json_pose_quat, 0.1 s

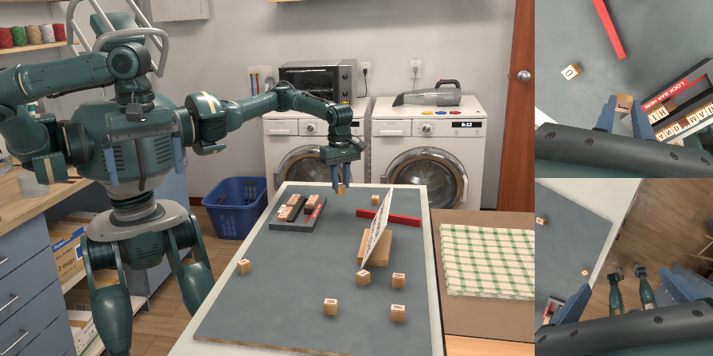R 478 -44 1174, 0 0 -100, 0 -100 0, 110. L 233 547 950, 0 1 -100, -7 -100 -1, 25. Base. Camera 1383 -195 1456, -86 38 -33, 42 90 -7
{"right": {"position": [0.478, -0.044, 1.174], "rotation": [0.000, 1.000, 0.000, 0.000], "gripper": 0.110}, "left": {"position": [0.233, 0.547, 0.950], "rotation": [0.003, -0.999, 0.036, 0.002], "gripper": 0.025}, "base": [0.000, 0.000, 0.000]}

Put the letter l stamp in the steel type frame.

{"left": {"position": [0.240, 0.487, 0.944], "rotation": [-0.005, -0.982, 0.190, 0.004], "gripper": 0.019}}
